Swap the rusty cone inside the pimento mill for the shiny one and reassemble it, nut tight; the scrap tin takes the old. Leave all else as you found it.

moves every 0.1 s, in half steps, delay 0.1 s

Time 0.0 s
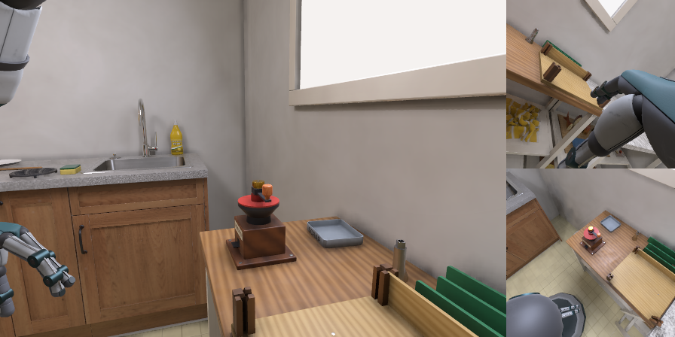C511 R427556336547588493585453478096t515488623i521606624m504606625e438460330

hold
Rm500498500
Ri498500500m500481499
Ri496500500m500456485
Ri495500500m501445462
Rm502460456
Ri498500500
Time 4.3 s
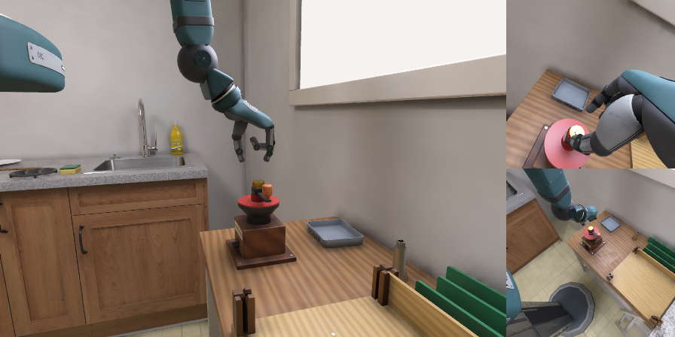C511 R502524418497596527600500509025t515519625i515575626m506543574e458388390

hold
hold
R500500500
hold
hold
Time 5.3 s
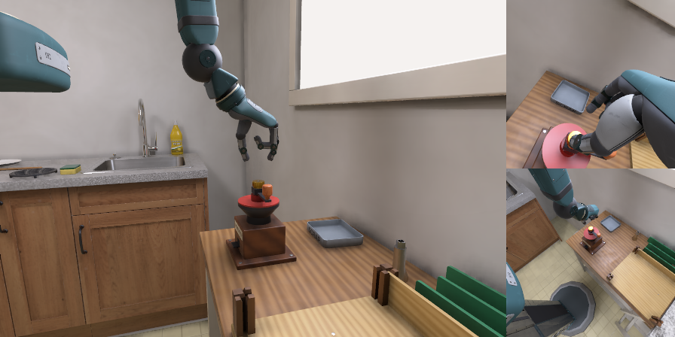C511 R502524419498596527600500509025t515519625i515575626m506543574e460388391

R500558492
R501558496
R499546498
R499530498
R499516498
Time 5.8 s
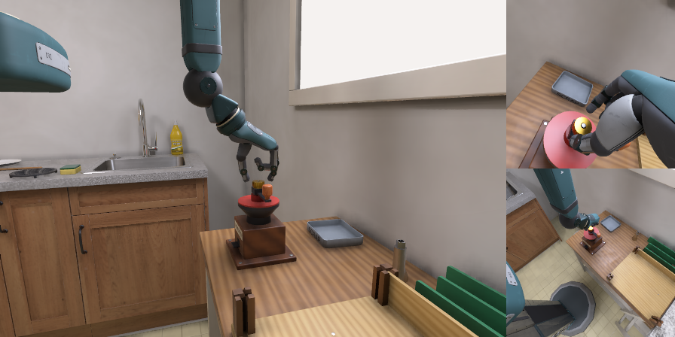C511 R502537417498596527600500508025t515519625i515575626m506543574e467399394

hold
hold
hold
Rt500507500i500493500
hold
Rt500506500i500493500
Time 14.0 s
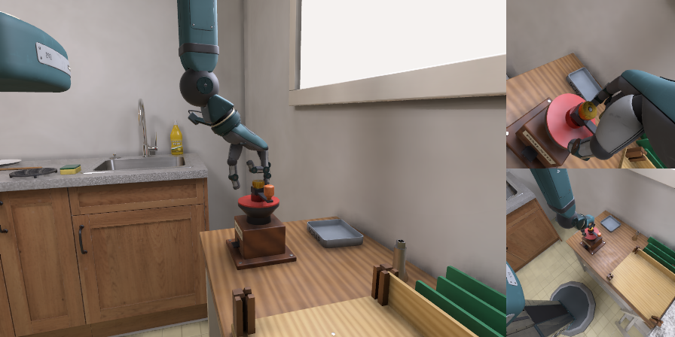C511 R497538415500600500590500544038t515513624i514589625m506543574e466398395

R465500508500494500500i502491500
R465500500i502487500
R467500492i500484500
R475500484i499486500
R486500480500502500500
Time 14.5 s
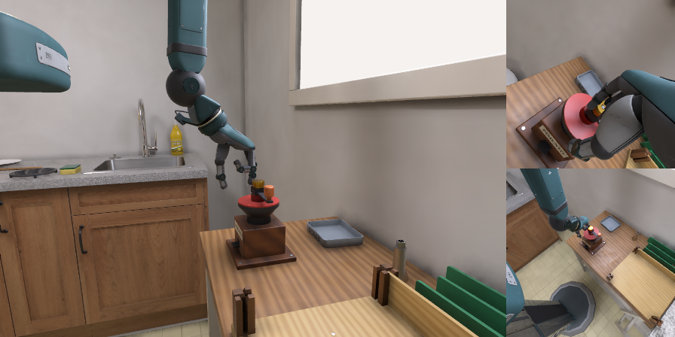C511 R490538416500600500588500547033t515513624i516578625m506543574e464398398

R494500480500504502500i499502500
R503500480500506502500i499505500
R513500480500508500500
R521500480500508500500
R526500488500506500500
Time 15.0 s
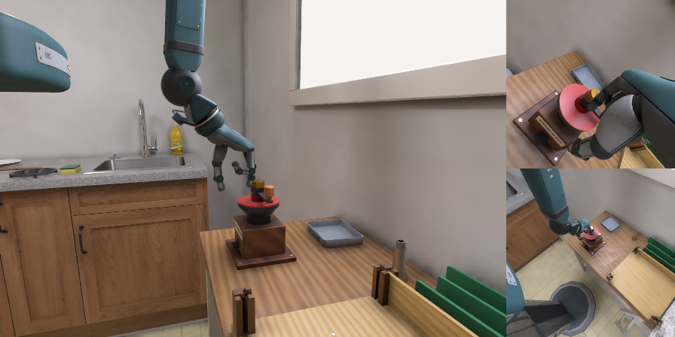C511 R490538410500600500590500543033t515513624i515579625m506543574e466397395

R530498495500504500500
R529500501i500503500
R529500507
R523500514i500507501
R516500518500498500500i501507501
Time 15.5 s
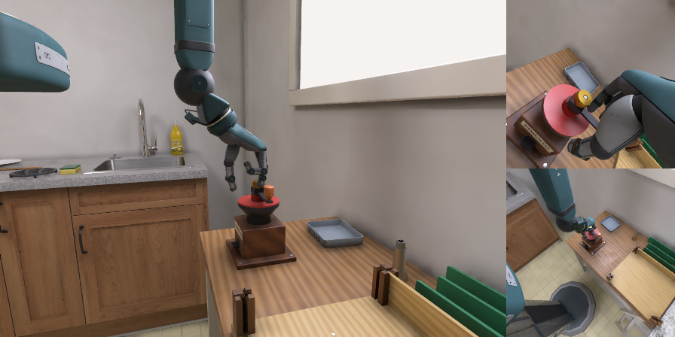C511 R497538410500600500591500540032t515513624i515577625m506543574e467397393

R505500522500496500500
R494500523500494500500
R484500523500492500500
R476500521500492500500i502497500
R470500515500492500500i502494500
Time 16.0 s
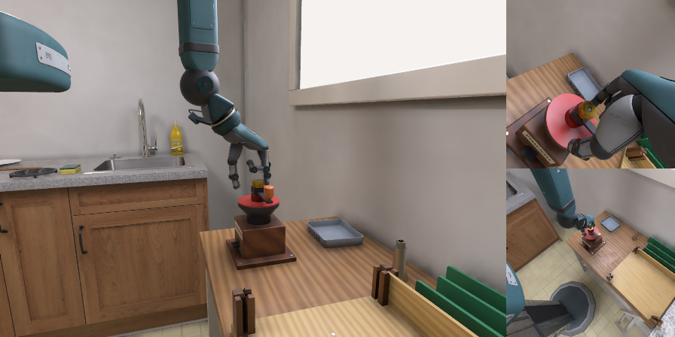C511 R498538414500600500590500543037t515513624i514587626m506543574e466398395

R465500508500494500500i502491500
R463500499i501488500
R467500492i500485500
R475500486i499486499
R486500482500502500500i499494499
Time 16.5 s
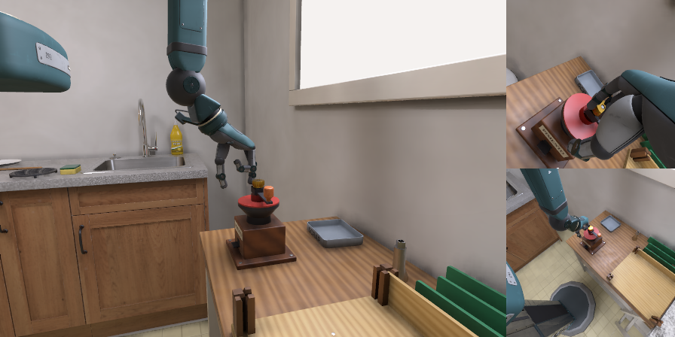C511 R490538416500600500588500547033t515513624i517578625m506543574e464397397

R494500480500504500500i499502500
R503500478500506500500i499505501
R511500478500506500500
R519500482500506500500
R526500488500506500500
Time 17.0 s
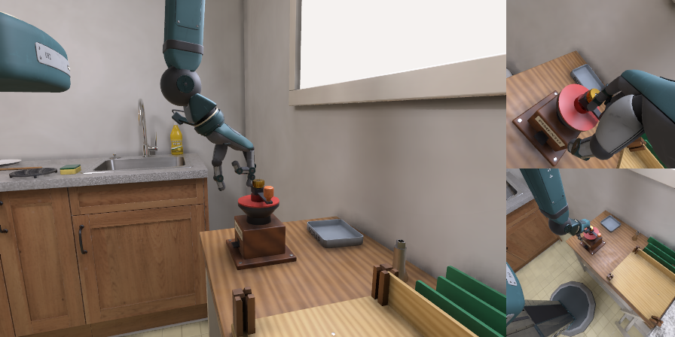C511 R490538411500600500590500544033t515513624i515579625m506543574e466397395

R530500493
R531500499500502500500i500502500
R527500506i500504500
R523500514i500506500
R516500520500498500500i500507500
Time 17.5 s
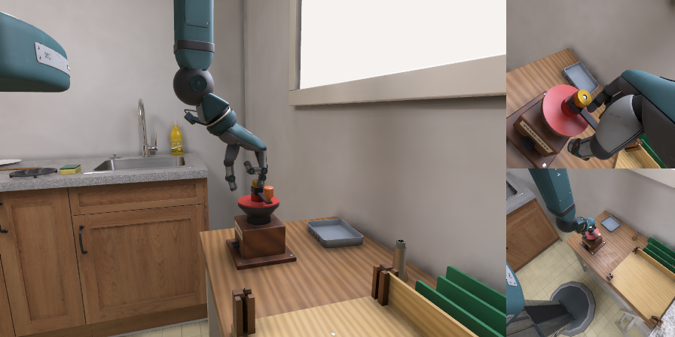C511 R497538410500600500591500540032t515513624i515577625m506543574e467397392

R507500524500496500500
R494500523500494500500i501504500
R489500520500494500500
Ri501498500
Ri502495500
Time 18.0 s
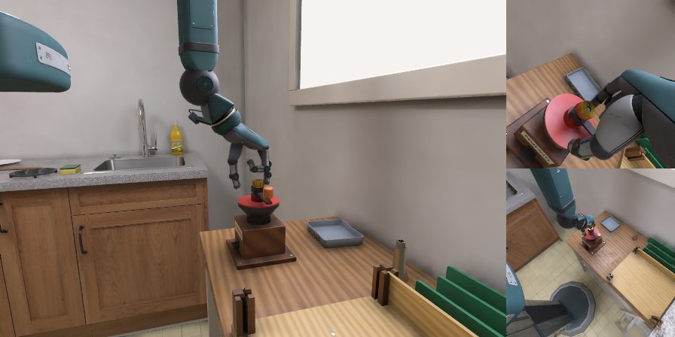C511 R498538414500600500590499543037t515513624i514587625m506543574e466397395

Ri502494500
Ri502493500
Ri502492500
R488500505500498502500i502491500
R479500509500494502500i501490500
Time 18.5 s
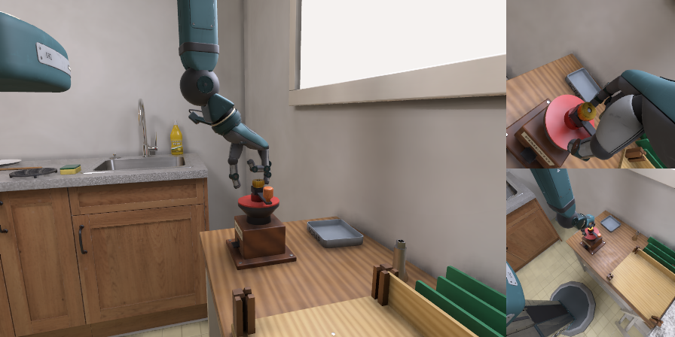C511 R498538415500600500590499543037t515513624i515586625m506543574e466398395

R469500511i501489500
R461500507500494500500i501486500
R461502499i501484500
R465502490i500482499
R476500482
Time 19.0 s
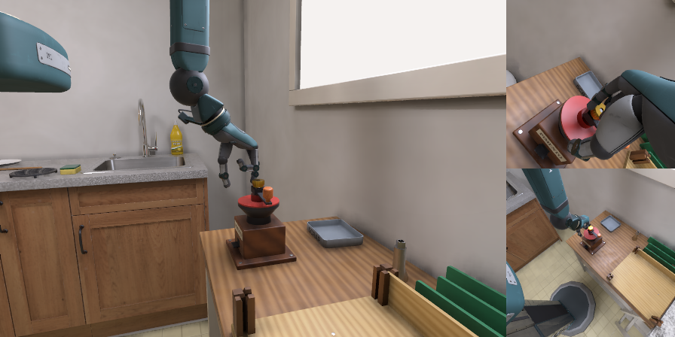C511 R491538416500600500588500547032t515513624i517576625m506543574e464397397

R486500482i499503500
R494500482500504500500i499508501
R503500480500506500500i499508501
R513500478500506502500
R521500480500506502500i500502500
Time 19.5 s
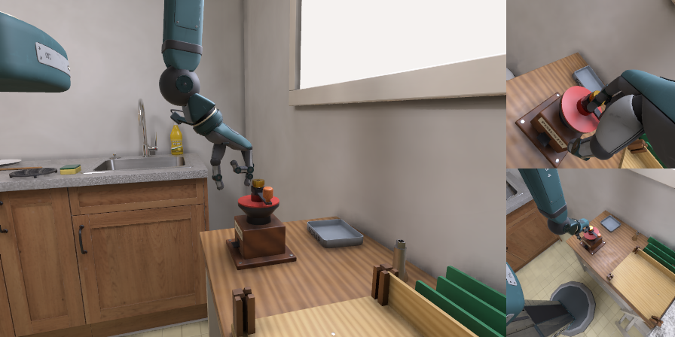C511 R489538411500600500590500544033t515513624i515579626m506543574e465397396

R526500488500506500500
R530498493
R531500499500502500500i499503500
R529500507i499505500
R523500514
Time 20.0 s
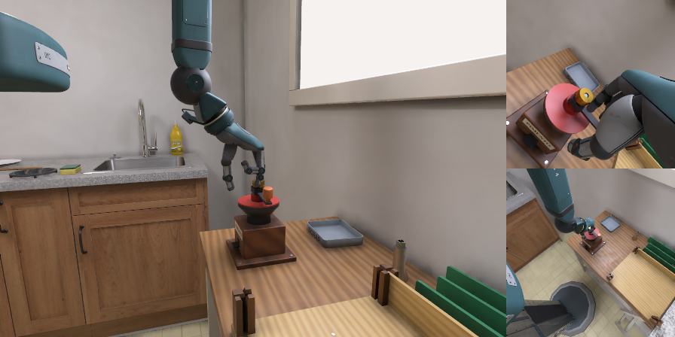C511 R496538409500600500591500540032t515513624i515576625m506543574e466397392

R514500520500498500500i500506500
R503500521500496500500i501504500
R495500521500494500500
R487500522500492500500i502500500
R476500521500492500500i502497500
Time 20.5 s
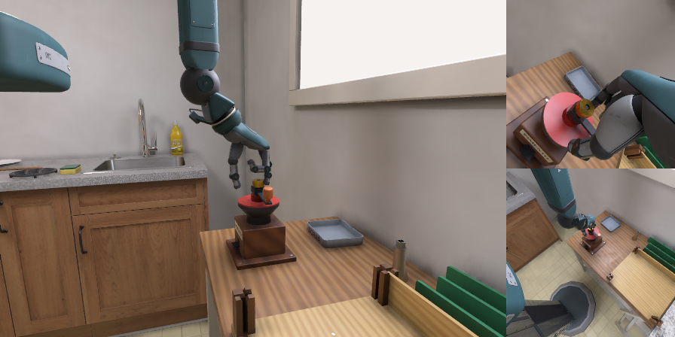C511 R498538414500600500590500543037t515513624i514586625m506543574e466397394

R470500515500494500500i502494500
R465500508500494500500i502490500
R463500499i501487501
R467500490i500485500
R475500484i499486500
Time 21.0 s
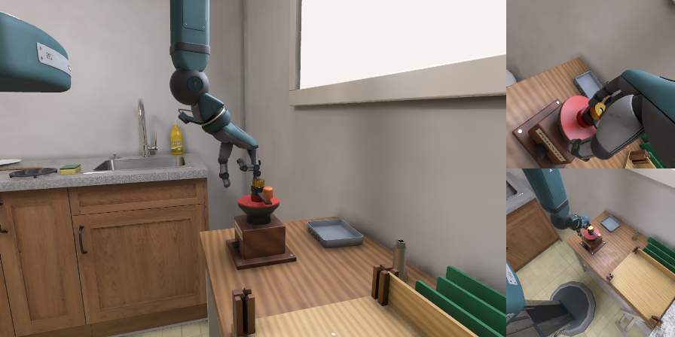C511 R491538416500600500588500547036t515513624i517584625m506543574e464397397

R486500480500502500500i499495500
R494500480500504500500i499503500
R503500480500506500500i499505500
R511500480500508500500
R521500480500508500500i500502500
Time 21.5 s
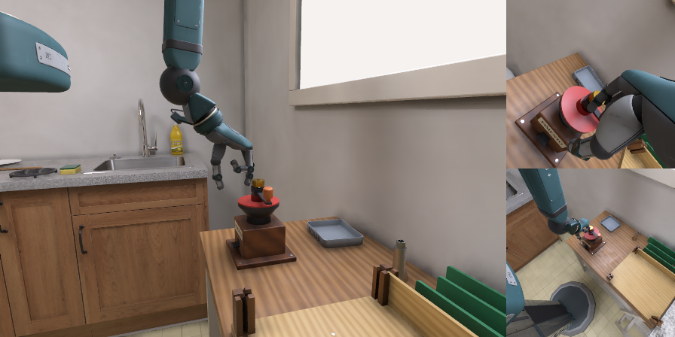C511 R489538411500600500590500544033t515513624i515579625m506543574e465397396

R526500488500506500500
R529498492500504500500
R529498501i500502500
R529500507
R523500514i500505500
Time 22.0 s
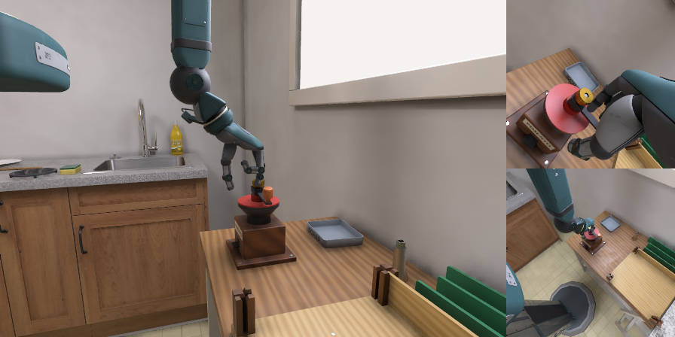C511 R495537409500600500591500540032t515513624i515576625m506543574e466397392

R516500518500498500500i500506500
R505500522500496500500
R494500523500494500500i501504501
R486500523500492500500
R476500521500492500500i502498501
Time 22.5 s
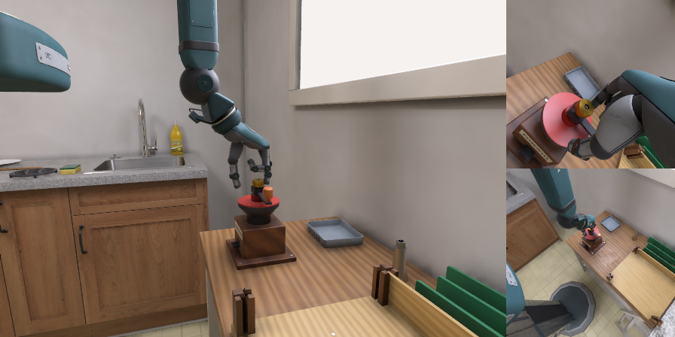C511 R498537414500600500590500543036t515513624i514586625m506543574e466397394

R470500515500492500500i502495500
R465502510500494502500i503491500
R465502502500496502500i502487500
R467500490i500486500
R477500484i499491499
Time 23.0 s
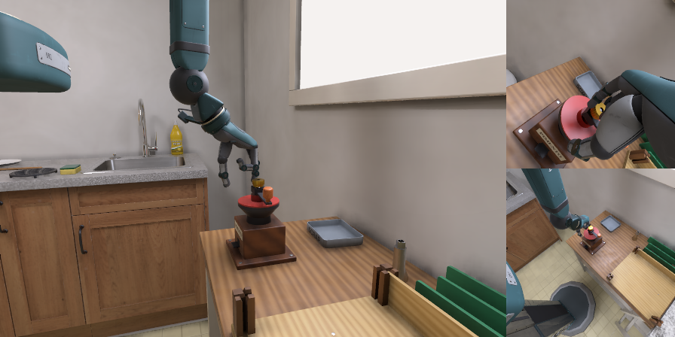C511 R491537416500600500588500547034t515513624i517581626m506543574e464397397

R486500482500502500500i498499500
R494502482500504500500i498503500
R503500480500506500500i499504500
R513500478500506500500
R521500480500506500500
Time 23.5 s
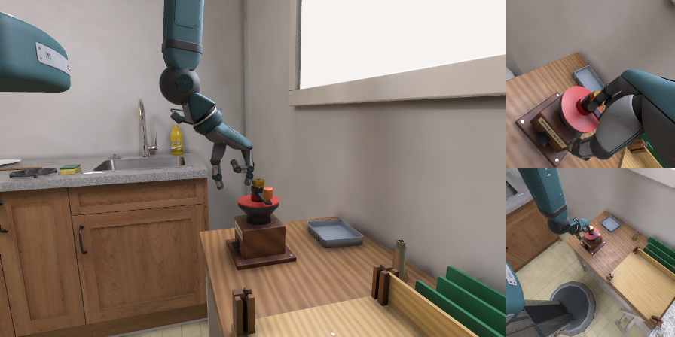C511 R489537411500600500590500544033t515513624i515579625m506543574e465397396

R526500488500506500500
R529500492500506500500
R529500501
R527500506i500502500
R522500513i500503500
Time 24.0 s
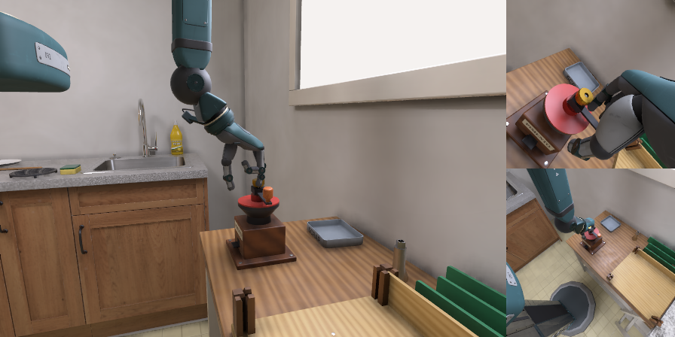C511 R496537409500600500592500540033t515513624i515579625m506543574e466397392

R512500517500498500500i500503501
R503500521500496500500
R495500521500494500500
R492500517500494500500i501497500
R492500508i502495500
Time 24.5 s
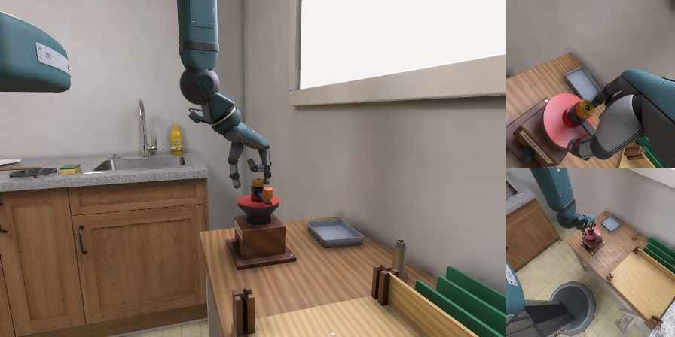C511 R498537414500600500590500543036t515513624i514586626m506543574e466397394

Ri502493500
Ri501492500
Ri501490499
Ri501489499
Ri501489499
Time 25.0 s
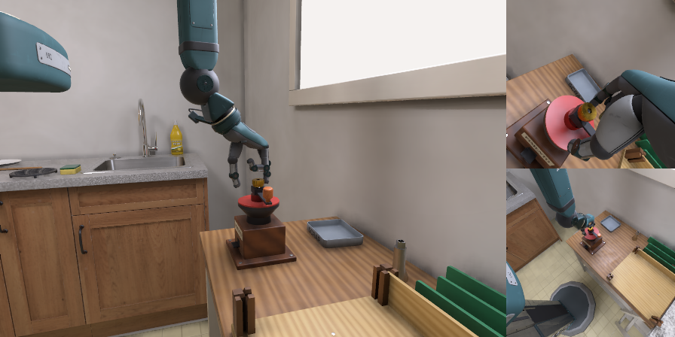C511 R498537415500600500590499544037t515513624i515586625m506543574e465397395

Ri501488500
Ri501487500
R496500501498496500500t500504500i500497500
R499502504494492499500i500499500
R505502505491486494500t500504500
R512500509488478491500t500501500i500496500
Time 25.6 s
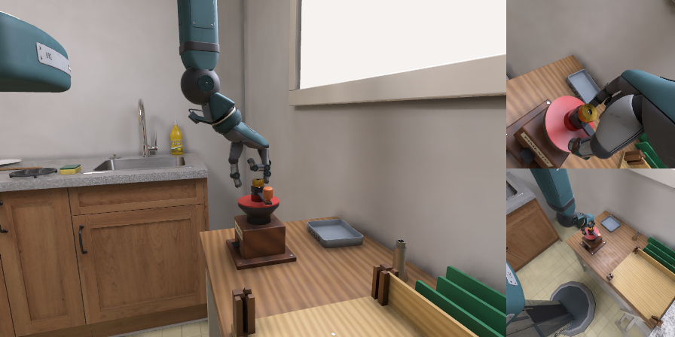C511 R498537415501600499589500546034t515515624i515585625m506543574e465397395

R514500511486474489500t501514498i502483499m500500498
R512502511484474488500t502529493i503469494m500500497
R506502508485474486500t500499500i500497500m500500501
R503502505485472486500t499489502
R501500504485474486500t499486502i499508501
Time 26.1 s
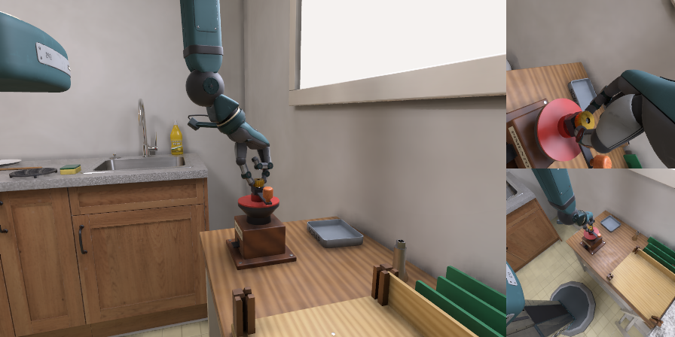C511 R501538417513598488576498565011t516530622i516569624m507543572e465398397

R499500504484474488500t499494501i499503500
R497502503486478489500t500498500
R498502501490482491500
R500500500493490494500t500501500
hold
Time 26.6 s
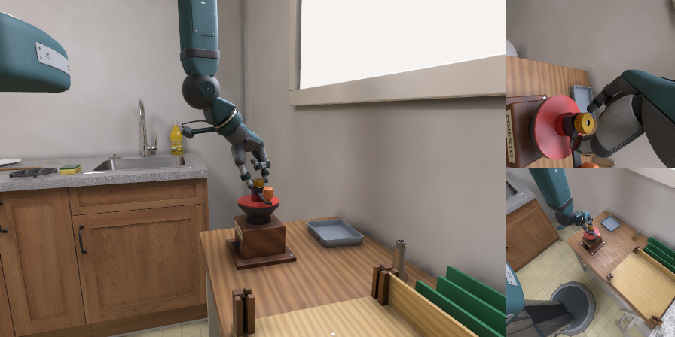C511 R502538418526594480562500579027t515518624i515576625m506544574e465399399

R500500500
R498500500500500500500
hold
R500500500t500505500i500496500
hold
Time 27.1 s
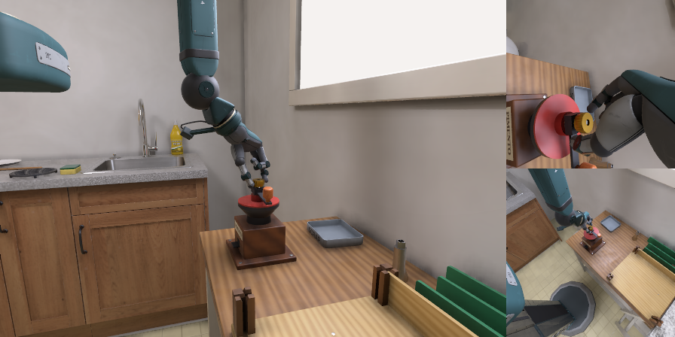C511 R502538418528594479559500581026t515519624i515575625m506544574e465399399

Ri500496500
Rt500504500i500496500
Ri500496500
Rt500504500i500496500
Rt500504500i500496500
Rt500504500i500496500
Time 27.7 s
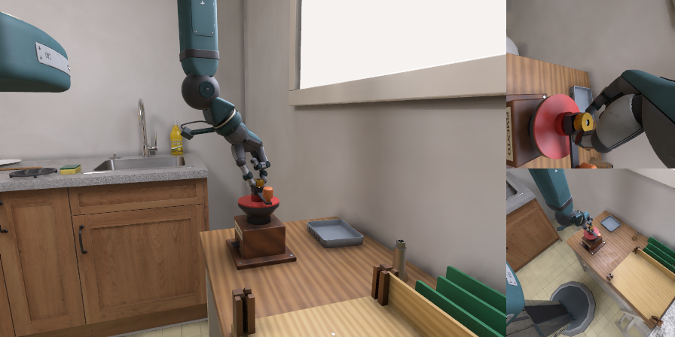C511 R502538418528594479559500581015t515526624i515568625m507543574e465399399

Rt500501500i500496500
Rt500506499i501494499m500500499
Rt501513496i502488496m500500497
Rt502520494i503482494
R500492500m500500497
R500480500t502519494i503482494m500500497
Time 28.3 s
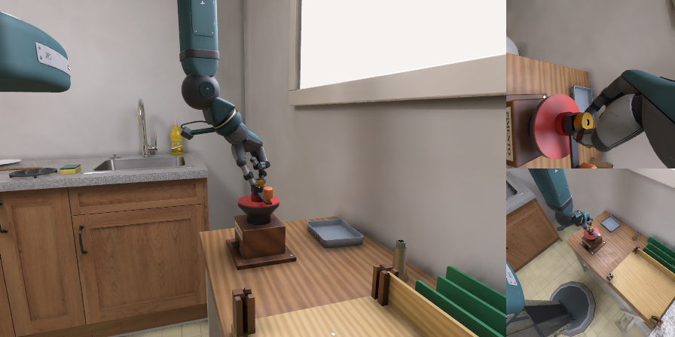C511 R502538418528594479559500581011t515529624i515565625m507544572e465400399

R500470498m500500497
R503468497m500500497
R516468483500506500500
R538472460500514500500m500500497
R556484437500520500500
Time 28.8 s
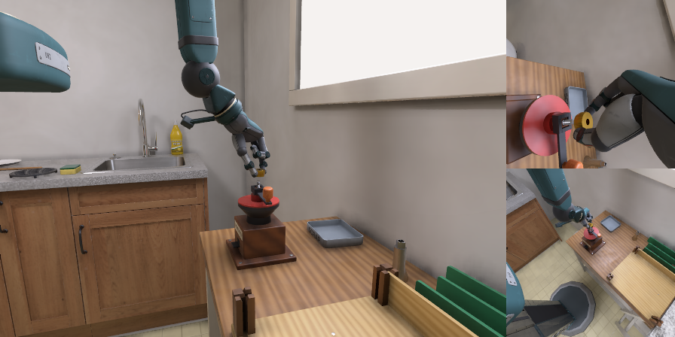C511 R503531416528594479560500580010t515529624i516565625m507544568e462393396

R566500421500522500500m500500497
R565522415500524500500
R559546417500522500500
R547568425500518500500m500501498
R536584435498516500500
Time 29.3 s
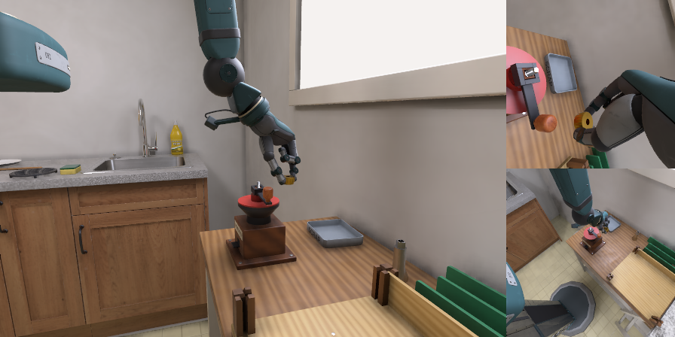C511 R518534398523594474575500566010t515529624i516565625m507544564e470397384

R527596447500512498500
R520602459500510498500
R513606472
R508610481500504500500
R505600489
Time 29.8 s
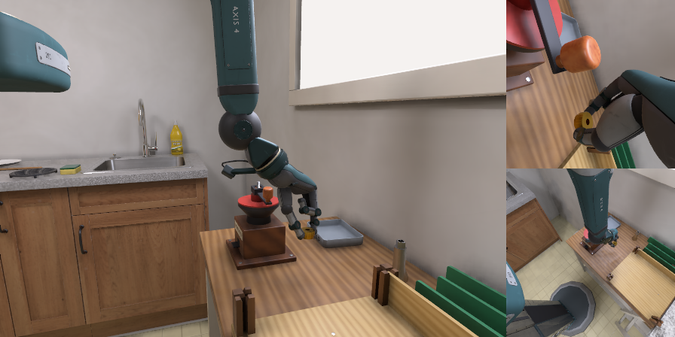C511 R525556386520594472581500558011t515529624i516565625m507545562e481421378

R501582494
R498562500
R498542501
R498524501
Rt503511497i501490497
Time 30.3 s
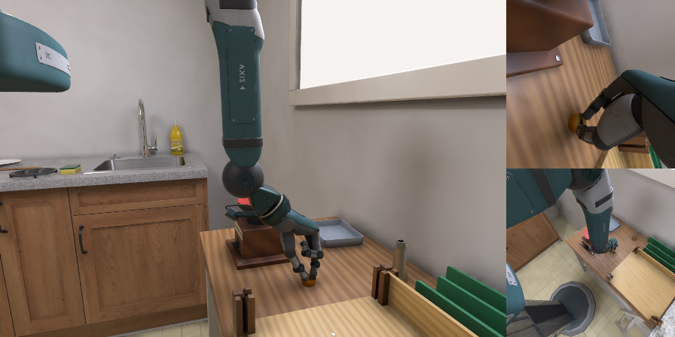C511 R527577384520594471582500557002t513535623i517559623m507545562e484439378

R494520499500500502500t504513496i501488496
hold
R494520499i502490497
Rt504511496i501492498m500500501
Rt504501499i500502501m500498503
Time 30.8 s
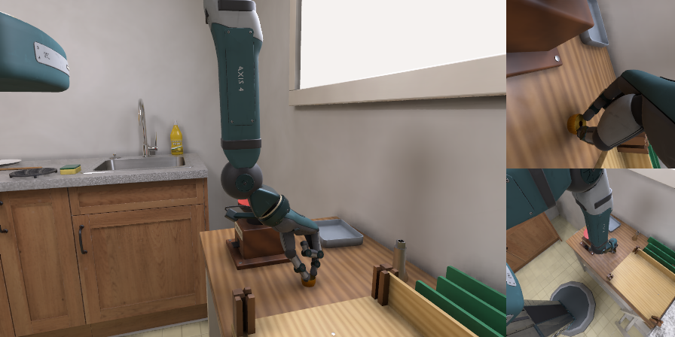C511 R527577384522593472582498557003t512534623i516558623m507545562e484440378

Rt503488501i499514503m500499507
Rt503484502i499518503m499500510
Rt503482502i499521503
Rt504482502i499523503
Rt501495500i500509500m500500502
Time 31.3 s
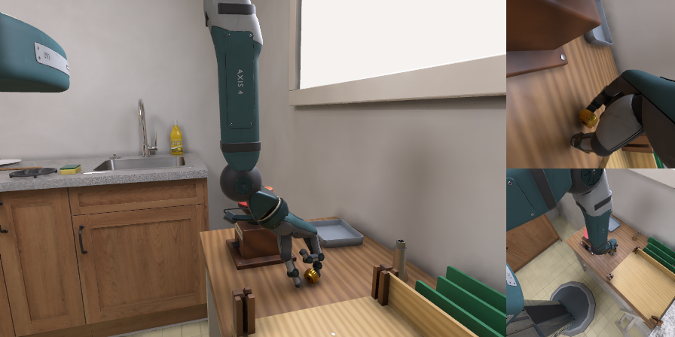C511 R526580384521594471582499557026t515518624i515575625m506544573e484441378

Ri499500500
R496488499t500501500i500496500
R500466502i500496500
R501438504t500501500
R499412504
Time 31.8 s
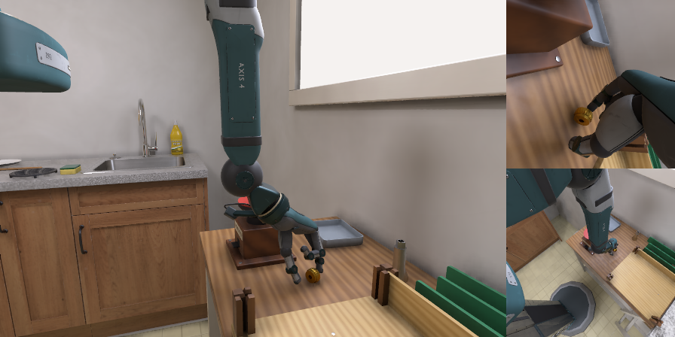C511 R526575384520594471582500557029t515517624i515577625m506543574e484439378

R496398507504502501500
R493392513505504503500
R489394520507506504500
R485394527511508505500
R481402539515510506500
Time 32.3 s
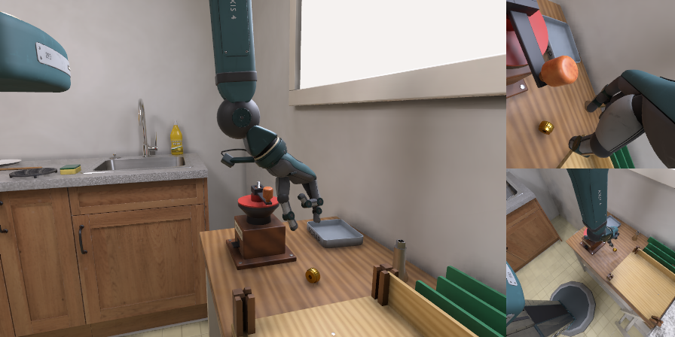C511 R524548388518595475584498555028t515517624i515577625m506543574e479413379

R473410551519512508500
R463426561524516512500
R455446569528520513500
R450470572529522515500
R446492572529522515500
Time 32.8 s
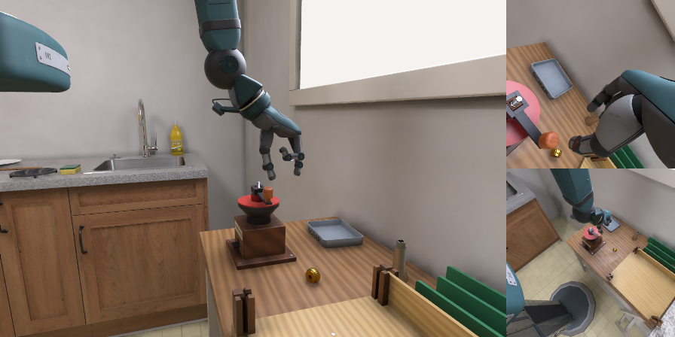C511 R514529403507599493591496542028t515517624i515577625m506543574e467393384

R447512566525520514500
R452532554522518513500
R464546539516512510500
R481552520
R494548507
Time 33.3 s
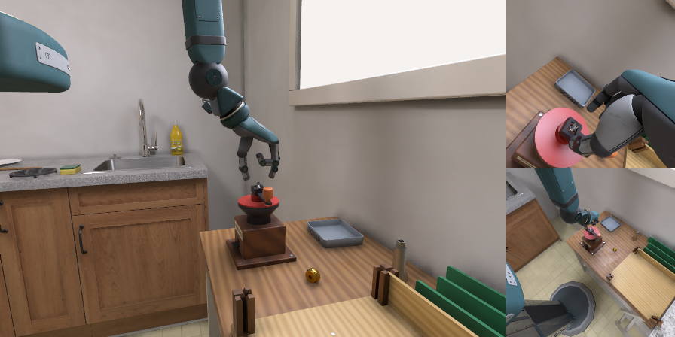C511 R502535417497599512596500527028t515517624i515577625m506543574e465395393

R500536502
R500522500
hold
hold
hold
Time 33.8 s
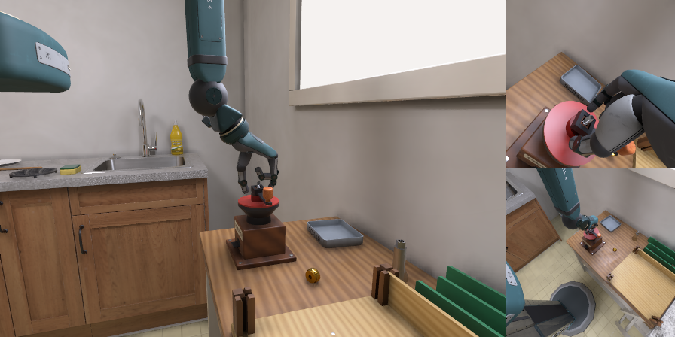C511 R502542417497599512596500527028t515517624i515577625m506543574e469403395

Rt500505500i500495500
R500502500
Ri500495500
R500500500t500504500i500495500
Rt500504500i500495500
Rt500504500i500495500
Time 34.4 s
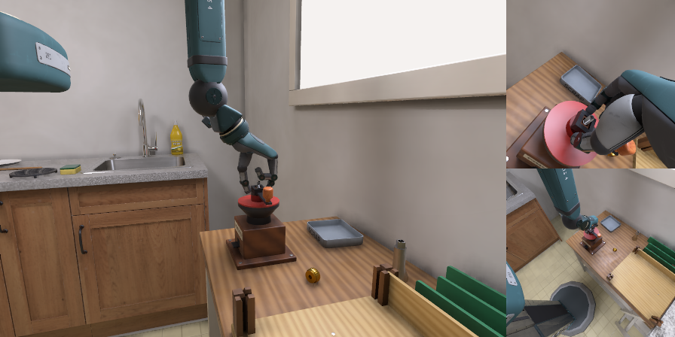C511 R502542417497599512596500527019t515523624i515570625m506543574e469403395

Rt500504500i500495500
Rt500504500i500495500
Rt500504500i500497500
Rt500505499i501494499
Rt501517495i503483494m500500498
Rt502527490i504472489m500500497
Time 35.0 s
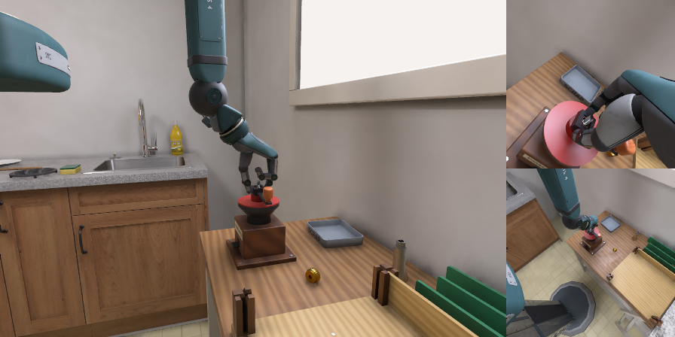C511 R502542417497599512596500527013t516527625i515566626m506543574e469403395

R500490500t503531488i505469486m500500497
R500468500i505469486m500500497
R500450498500502500500t503531488m500500497
R501444496m500500497
R501462480500506500500m500500497
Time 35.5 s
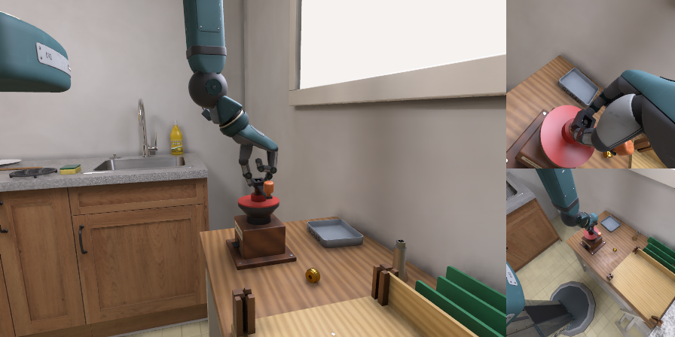C511 R502537417497599512596500527010t515529624i516564625m506544570e466398394

R505492452500512500500
R508526432500516500500t504531487m500500497
R506554421500518502500
R504570423500518500500m500500497
R502580429500518500500
